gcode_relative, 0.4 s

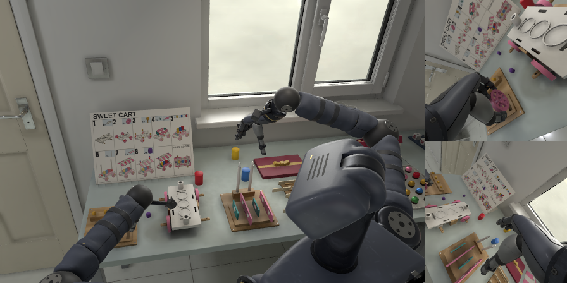R 540 -179 312, 0 0 -100, 99 17 0, 96, tips 15 -12 123, 21 106 124, 4 106 125, -13 107 122, -28 104 102. L 623 224 77, 10 28 -96, -95 32 -1, 34, tips 15 -13 124, 15 -79 125, 6 -44 71, -10 -40 63, -21 -40 57. Base. Camera -158 381 868, 73 -43 -53, -50 -87 2

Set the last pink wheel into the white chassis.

T2 G91 G1 X-25.9 Y-80.5 Z33.2 A0.0 B0.0 C0.0 S19.4
T2 M100 (thumb) 0.2 -1.8 -0.2
T2 M100 (index) 0.1 2.5 -0.1
T2 M100 (middle) 0.0 -0.1 -4.4
T2 M100 (ring) 0.1 0.1 -4.1
T2 M100 (little) -0.4 -0.1 -1.5
